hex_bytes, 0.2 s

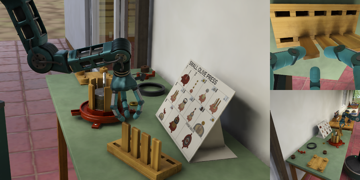R -9 556 1239, 17 97 -20, 16 -22 -96, 35, tips 0 -26 152, 22 13 152, -23 13 152. Base. Camera 723, 1 35 94, 100 -3 0

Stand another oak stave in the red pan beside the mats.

7D77D28F98008087C2C26800800800800800800800800800800800800
